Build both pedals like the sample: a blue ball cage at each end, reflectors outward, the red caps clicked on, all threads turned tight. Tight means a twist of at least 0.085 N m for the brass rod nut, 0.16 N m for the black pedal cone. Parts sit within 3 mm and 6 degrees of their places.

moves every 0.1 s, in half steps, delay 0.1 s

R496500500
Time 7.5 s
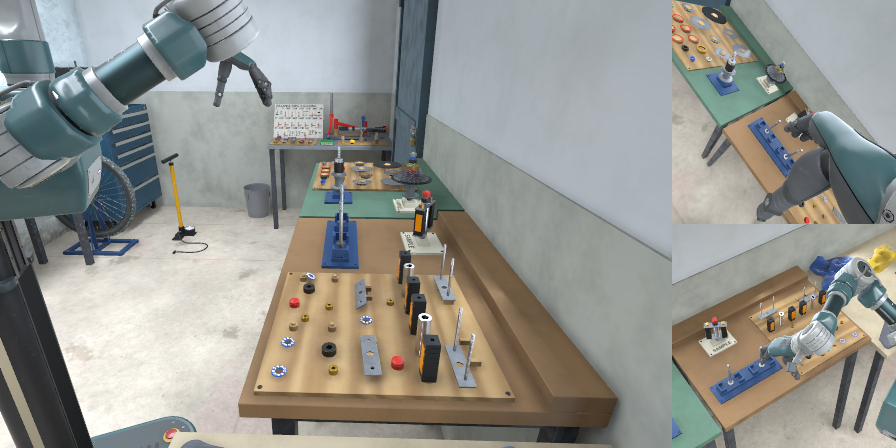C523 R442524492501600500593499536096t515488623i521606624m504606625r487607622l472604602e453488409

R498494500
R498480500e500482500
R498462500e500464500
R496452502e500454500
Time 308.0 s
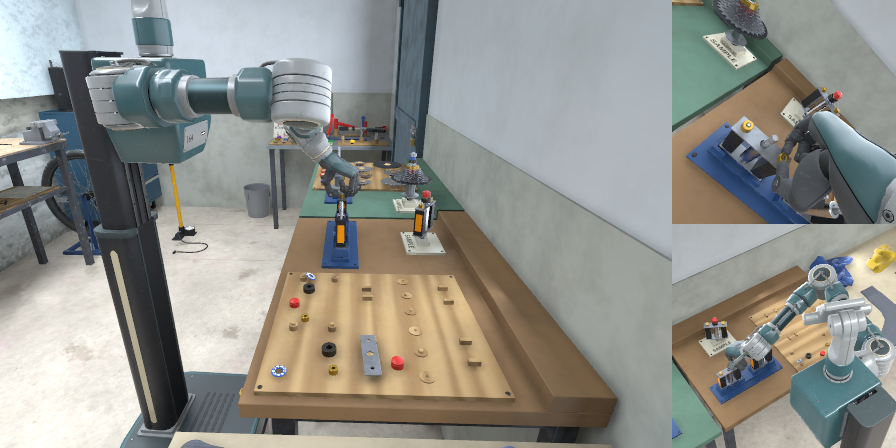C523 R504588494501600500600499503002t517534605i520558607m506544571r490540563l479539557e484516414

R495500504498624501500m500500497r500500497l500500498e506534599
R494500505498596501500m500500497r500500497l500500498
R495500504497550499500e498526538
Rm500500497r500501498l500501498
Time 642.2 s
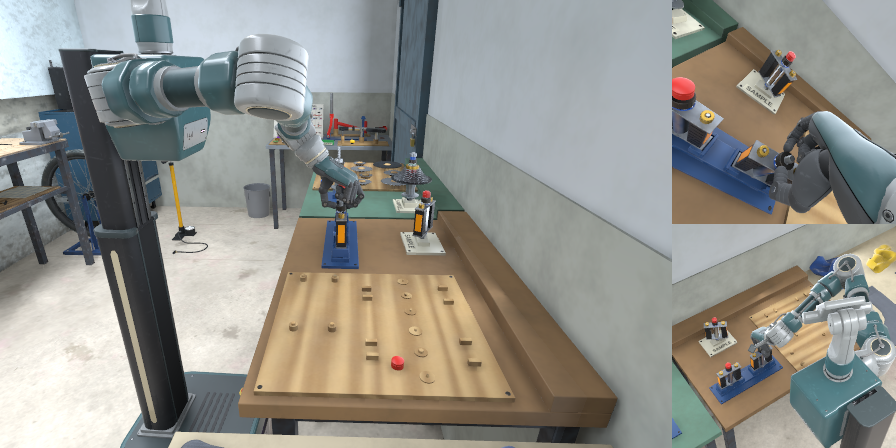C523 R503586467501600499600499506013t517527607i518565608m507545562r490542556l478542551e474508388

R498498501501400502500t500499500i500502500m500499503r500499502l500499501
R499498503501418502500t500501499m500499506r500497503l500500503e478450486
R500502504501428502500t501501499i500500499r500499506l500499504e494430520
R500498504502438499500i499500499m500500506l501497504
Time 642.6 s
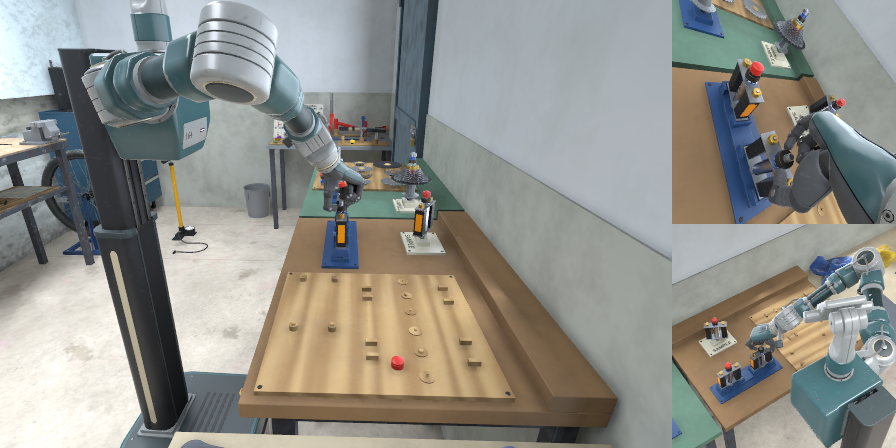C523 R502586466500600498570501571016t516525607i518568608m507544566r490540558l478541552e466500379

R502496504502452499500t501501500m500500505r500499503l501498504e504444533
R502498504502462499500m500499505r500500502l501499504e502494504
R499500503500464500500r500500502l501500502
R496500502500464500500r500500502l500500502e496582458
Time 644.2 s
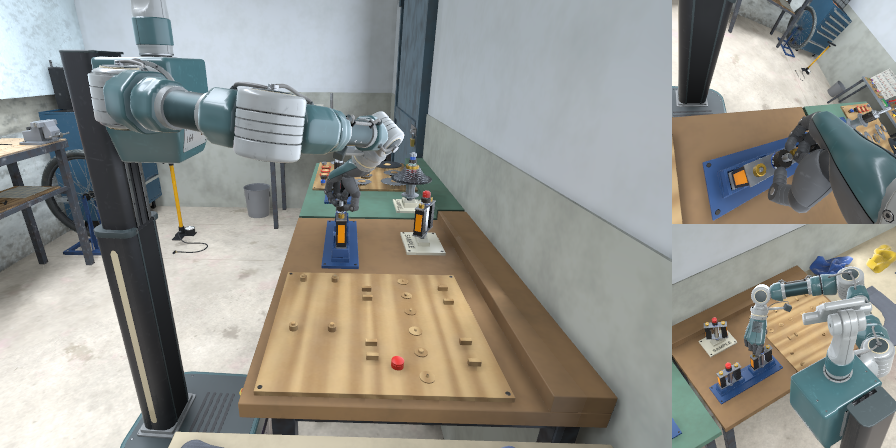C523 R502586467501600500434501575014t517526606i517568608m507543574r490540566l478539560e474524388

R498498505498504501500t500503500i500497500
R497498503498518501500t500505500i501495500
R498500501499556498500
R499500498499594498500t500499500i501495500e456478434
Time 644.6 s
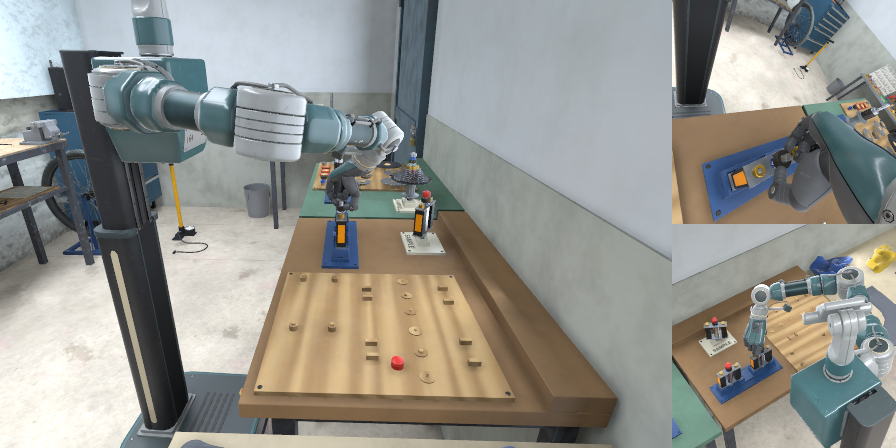C523 R503586467500600499438501578011t517528607i517565608m507543574r490540566l478539560e474523387

R496498500501602497500t501500499i500498499
R496498502501592497500t501505497i500495497m500500498r500501498l501501498
R501500502502582499500t501509496i501492495m500500497r500500497e478444477
R501500502500572500500t501509497i502491496m500500497r500500497l501500497
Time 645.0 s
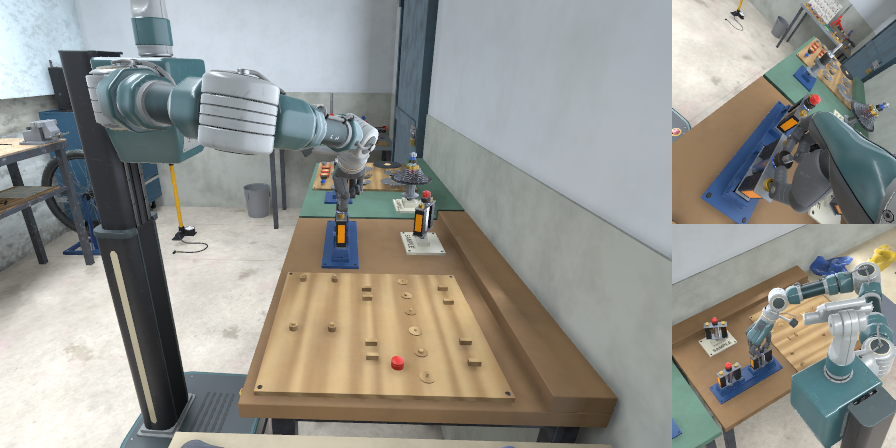C523 R502586467501600498498502600010t517529606i518563607m507543573r490540565l479539559e466518376

R501498502500564500500t500505498i501495498m500500497r500500497l501500497
R498498501500560500500t499506498i501494497m500500497r500500497e496462502
R496498502500558500500t500507497i501492496m500500497r500500497l500500498
R496500502500564500500t500504498i501494497m500500497r500501497l500500498
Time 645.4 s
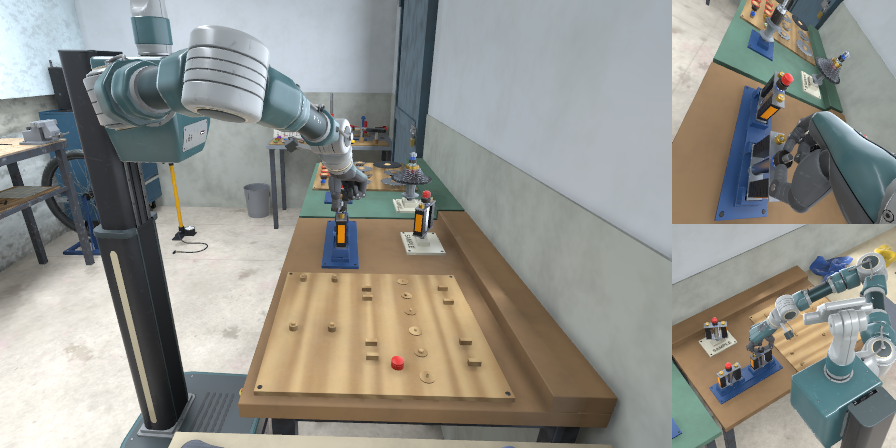C523 R503586467500600498544501590009t518530606i518563607m507543569r490540561l479540555e464507375

R498500501500574500500t500502499i501495498m500500497l500500498
R499498503501580497500t500503498i501494497m500500497r500501497l500501498
R499500503499592498500t500505498i501493497m500500497l500501498e529536530
R499500503500608500500t500506497i501492496m500501498r500501498
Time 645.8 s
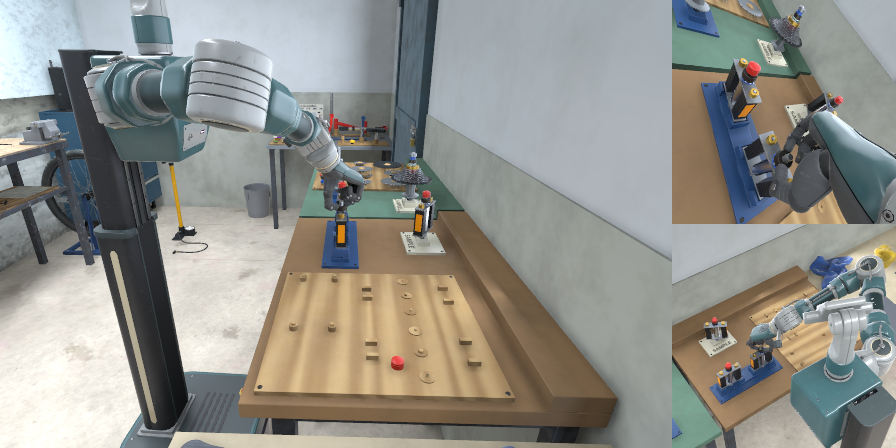C523 R502586467500600499581500558008t518530606i518563608m507543565r490541558l479540553e465512376

R499500503500620500500t500507497i502491496l500501499e558530583
R497500503499624498500m500501499r500502499
R497500503497624499500m500501499e555528605
R497500503498622501500e548494608
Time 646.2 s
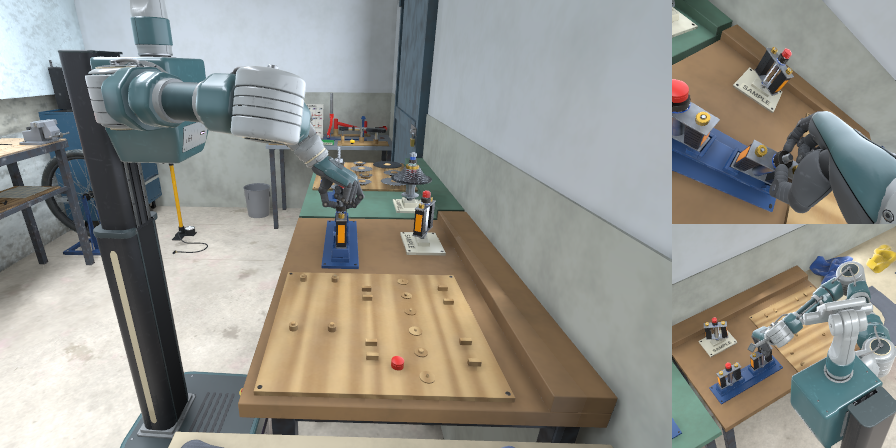C523 R502586466501600500598499481009t517530606i518563608m507544563r490542556l478541551e476519391

R497498503498588501500
R497498503496542502500
Rt502510496i501488495
Rt502509496i501489495
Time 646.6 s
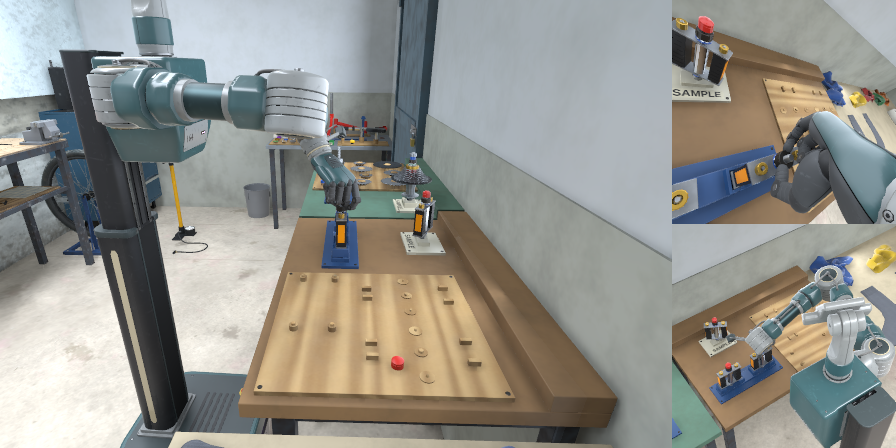C523 R502586467501600499570498428009t517530606i518563608m507545563r490543556l478541551e482519406

Rt501506497i501492496
R496500502500500500500t500504498i501494497
R496500502500496500500t500503499i501496498
R496500502500482500500t500501500i500499500e497470495
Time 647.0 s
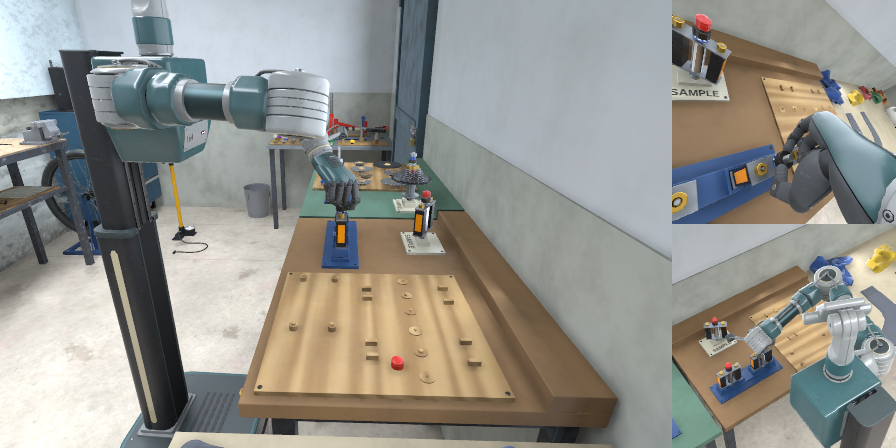C523 R502586467501600499569498428009t518530606i518563608m507545563r490543556l478541551e482519406

R499500503500460500500t500499500i500501500
R501500502500424500500t500498500i500501500
R500500500500396500500t500497500i500502499e463468416
R499498498500384500500t500497501i500502500
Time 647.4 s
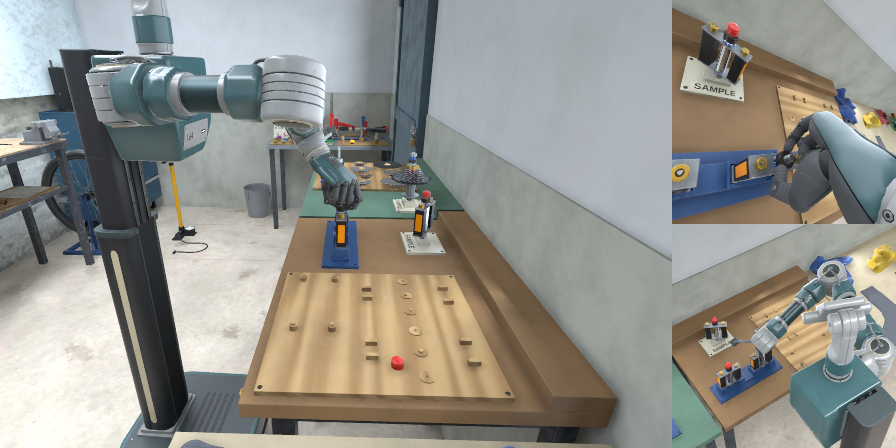C523 R503586467501600499587499451011t518529607i517565609m507545563r490543556l478541551e481513401

R498498501500382500500t499497500i499503500e443472405
R499498503500380500500m500500501
R500498504500386500500t500500499m500499505r500499502l500499504e448468436
R502498504500406500500m500498507r500498506l500499503
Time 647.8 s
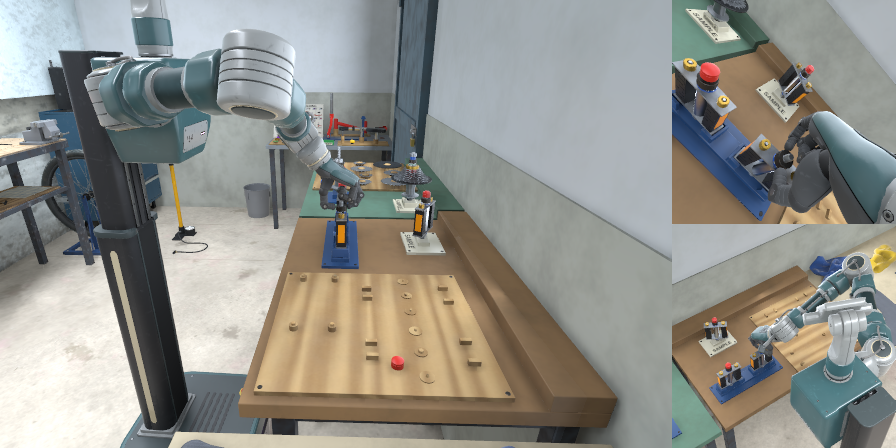C523 R502586467500600498595500532016t517525607i517568608m507545563r490543556l478541551e470507383

R500498504503424501500t500501500m500498508r500498504l501498506
R498498505503432501500m500500506r500497504e494432516
R499498503502442499500r500498503l501499504
R503496503499452498500m499501502r500499503e504442533
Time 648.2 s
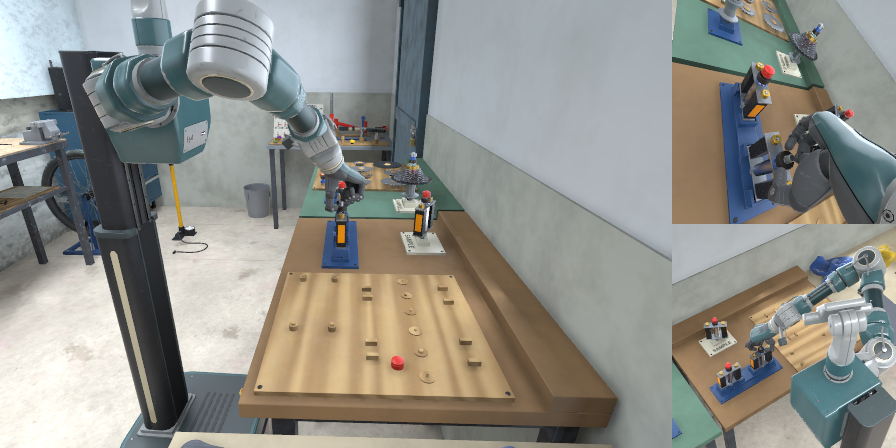C523 R502586467500600499560501580015t517526606i517568608m507543572r490540561l479539557e466497380

R502500504500460500500e503506501
R499498503500462500500m500500501r500500502
R496500502500462500500r500501501e497584460
R496500502500462500500i500500499r500501501
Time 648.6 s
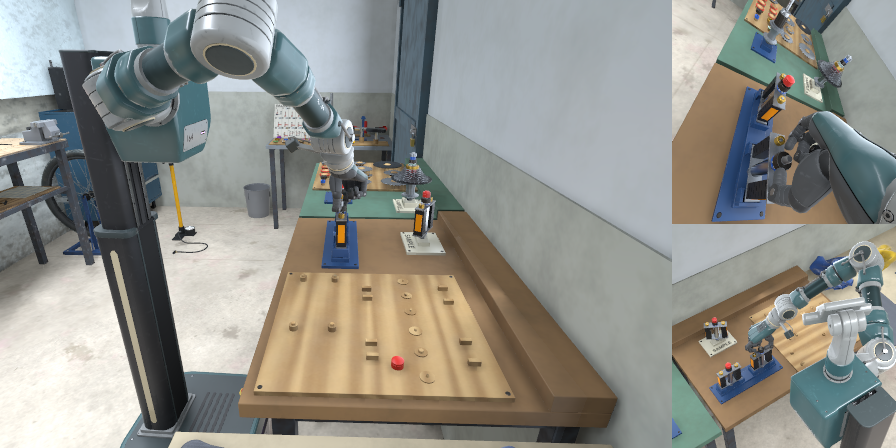C523 R503586467501600499533501594015t517526607i517568608m506544574r491539564l479539559e466495382

R497500503500450500500e501600478
R496498506500430500500r499500501e507618492
R496502502501412502500
R498500501500398500500
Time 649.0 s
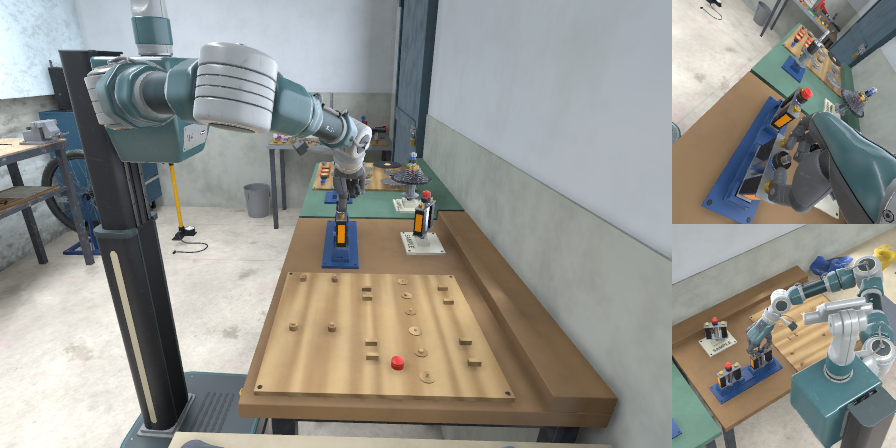C523 R503586467501600499497501600015t517526607i517568607m506544574r490540565l479539559e466515377

R498498505500392500500
R496498506500424500500
R497498503500466500500
hold
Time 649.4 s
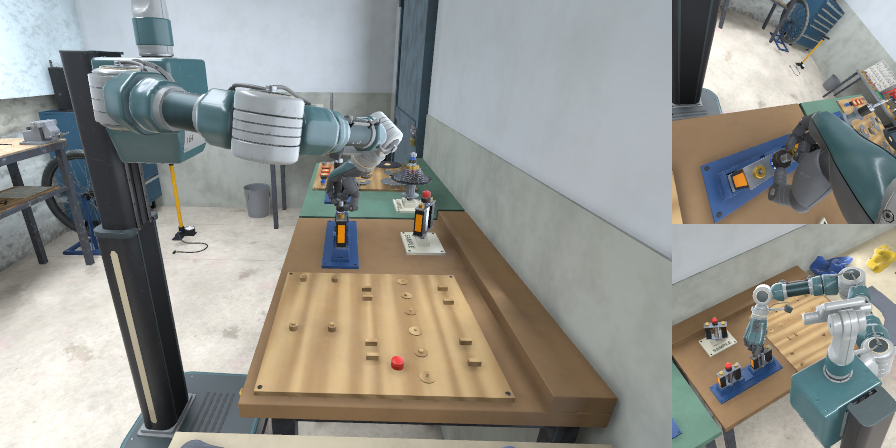C523 R503586468500600500436500577015t517526607i517568607m506544574r490540566l479539559e474524388

hold
hold
hold
R498500505497506499500t500505500i500495501
